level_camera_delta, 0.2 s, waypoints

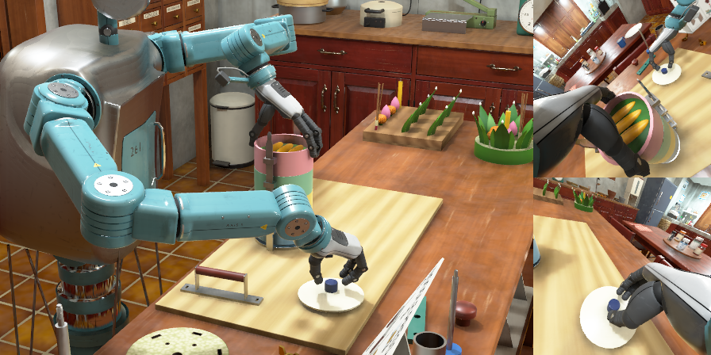R 115 688 1273, -10 93 36, 97 0 26, 33, tips 15 23 124, 21 71 125, 4 70 125. L 28 537 1538, -6 100 0, -91 -5 42, 96, tips 15 17 120, 21 -119 116, 4 -117 119. Base. Camera 749, 0 36 93, 100 0 0

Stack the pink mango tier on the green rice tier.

R499514505500500500493t500504500i500496500m500495500 L500500500t500501499i500499498m500499498 B500500500
